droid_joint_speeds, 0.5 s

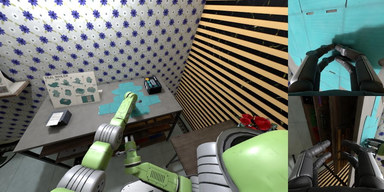R joints -56 -42 45 96 -12 -87 84, 394 0 806, 71 0 -71, 71 0 71, 27, tips 18 -22 146, 18 22 147, -18 22 147, -18 -22 147. L joints -27 38 32 16 9 -74 50, 697 -68 817, 42 -1 -91, -91 2 -42, 1, tips 18 6 144, 18 -11 146, -18 -11 147, -18 6 145. Torso joints 678. Base. Camera 110 -23 1529, 69 -20 -70, -28 -96 0

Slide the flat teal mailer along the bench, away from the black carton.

[0.00, 0.00, 0.00, 0.00, 0.00, 0.00, 0.00, 0.78, 0.000, 0.000, 0.000, 0.000, 0.000, 0.000, 0.000, 0.000, 0.000, 0.000, 0.000, 0.000, -0.03, -0.26, 0.29, 0.06, 0.09, -0.17, 0.06, 0.91, 0.002, 0.011, 0.004, 0.000, 0.000, 0.000, 0.000, 0.000, 0.000, 0.000, 0.008, 0.002, 0.000, 0.000, 0.000, 0.000]
